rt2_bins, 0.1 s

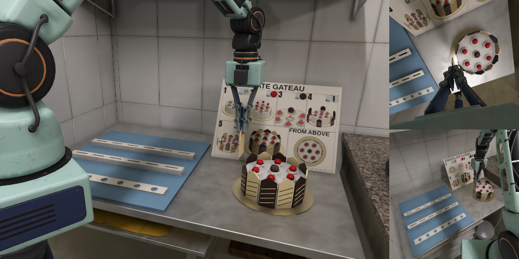R 584 42 989, 2 -2 -100, 45 -89 3, 3. Base. Camera -16 -477 1251, 60 73 -33, 78 -63 2

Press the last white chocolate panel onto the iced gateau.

0 129 127 114 128 128 128 255 128 128 128
